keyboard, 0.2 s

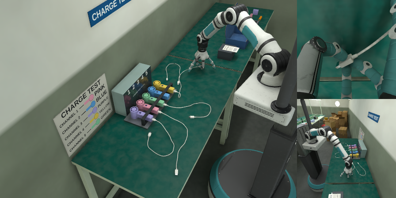R 317 1190 1719, 0 100 1, -10 -1 99, 8, tips 0 -11 133, 98 -31 141, 7 10 132, -7 10 133, -96 -31 142. Base. Camera 1218, -5 65 76, 100 7 0

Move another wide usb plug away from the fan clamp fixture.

> x8 index -2 0 2 little 1 0 1
